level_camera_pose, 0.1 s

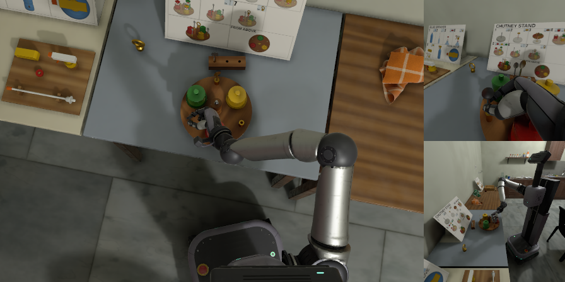R -65 1299 328, -73 67 13, 20 3 98, 1, tips 13 29 105, 14 46 106, 6 38 55, -8 35 49. Base. Camera 1411, 0 98 20, 100 0 0
R484825332427567513520503598001t500500500i500500500m500500500r500500500 B500500500

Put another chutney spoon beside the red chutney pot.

R484825332427567513520503598006t500495500i499504500
